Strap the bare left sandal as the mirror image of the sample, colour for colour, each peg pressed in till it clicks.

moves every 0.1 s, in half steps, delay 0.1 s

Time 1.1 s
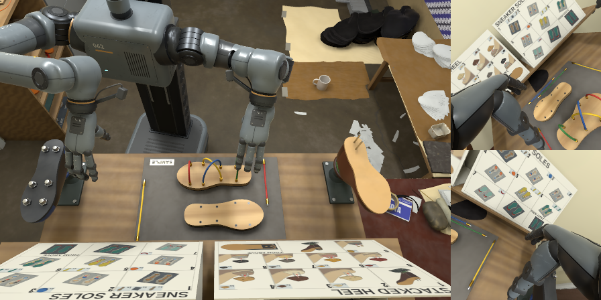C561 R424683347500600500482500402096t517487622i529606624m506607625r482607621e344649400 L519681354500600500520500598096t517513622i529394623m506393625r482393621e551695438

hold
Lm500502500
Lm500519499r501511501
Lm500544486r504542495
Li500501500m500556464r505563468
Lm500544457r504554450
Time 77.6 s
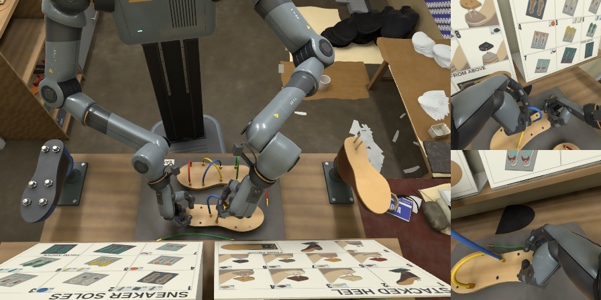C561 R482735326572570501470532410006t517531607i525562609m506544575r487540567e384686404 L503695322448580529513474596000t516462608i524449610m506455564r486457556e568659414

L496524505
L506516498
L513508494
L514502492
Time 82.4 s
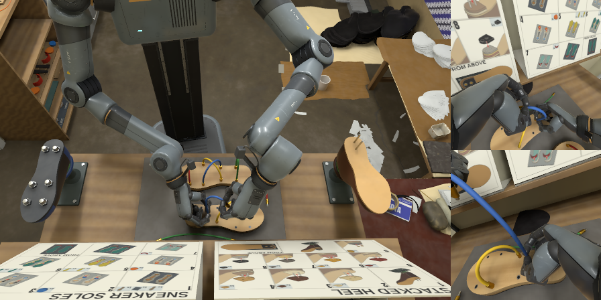C561 R496738325578562490474518405000t516539607i525555609m506544570r487540562e396692410 L505699322448580529513474596000t516462608i524449610m506455564r486457556e568660415

R500496500m500500497 L507512503501500502500
R500492503501500502500i500493496m500500497r500501497 L515526504504500502500
R501486509505498504500i500494497m500500497 L529552506505500504500
R504482517508498504500 L540578508507500507500
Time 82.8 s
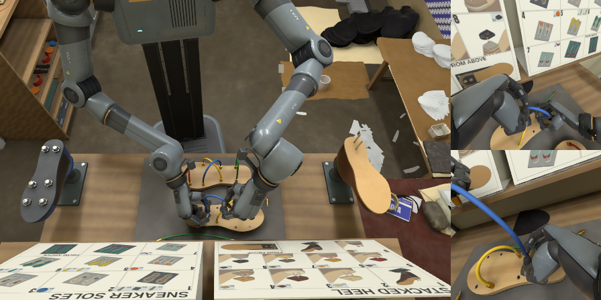C561 R496737326577562490473518405000t516539607i525555609m506544566r487540559e395692410 L507702322447579530513473595000t516462608i524449610m506455564r486457556e568661416

R511484519512500506500m500501498r500501499 L543600506510500510500
R518490522516500508500 L540612501514500512500t502491495i499509494
R521496519516500508500t502506497i500493496r500501499 L516606491514500512500t502489494i499510493
R522500514512502506500t502505498r500501499e516496484 L492588481513498508500t503488493i499511492
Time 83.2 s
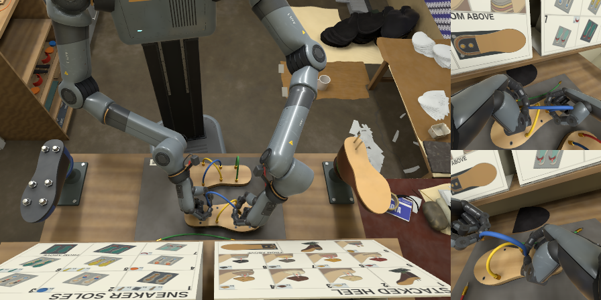C561 R498734330574567496473525407000t516539607i525555609m506545563r487542557e395691407 L515722324441572536516466593000t516462608i524449610m506455564r486457556e563666416

R516502508505502504500 L481558484508498504500t503487493i499513491
R506506505502500503500 L481532491503500500500t503485492i499514490
R502502503501500502500 L490514497t503485491
Lt503486492i499512491
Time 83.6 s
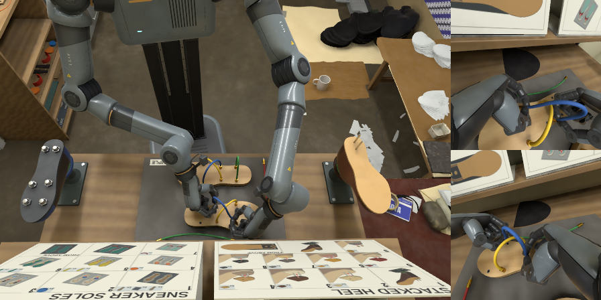C561 R501735332572569499471529409000t516539607i525554609m506545563r486543556e398691405 L513736320437566541517461590000t516462608i524450609m506455564r486457556e553669409

Lt502491495i499509494m500500499
L500500500t502492496i499507495
R500502500
R507504503 L498504501
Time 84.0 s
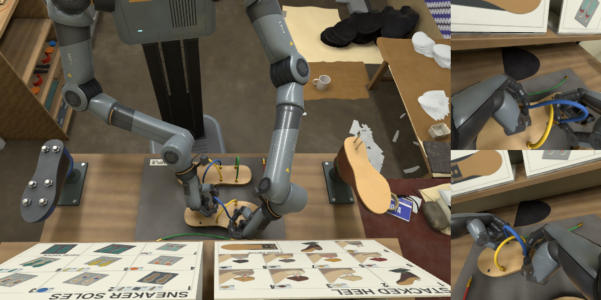C561 R502735333572570499471529409000t517539607i525554609m506545563r486543556e398691405 L512737320438567540517461591000t516462608i524449610m506455563r486457556e552669408

R512508506 L498510501
R511508505 L497512500
R507510503 L499508498
R503510500 L497508500
